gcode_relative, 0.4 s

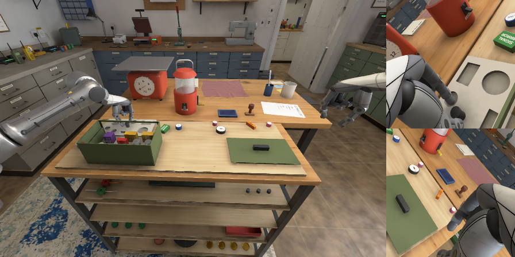R 564 -392 1044, 0 0 -100, 88 48 0, 19, tips 15 26 134, 17 76 136, 7 47 80, -11 43 71. L 741 335 894, 0 0 -100, -86 50 0, 13, tips 15 -30 134, 16 -71 136, 7 -47 80, -11 -44 71. Base. Head 3 36. Camera 142 4 1302, 81 4 -59, 5 -100 0

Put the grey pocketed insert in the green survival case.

T1 G91 G1 X0.0 Y0.0 Z0.0 A0.0 B0.0 C0.0 S19.2
T2 G91 G1 X0.1 Y0.0 Z-8.4 A0.0 B0.0 C0.0 S12.9
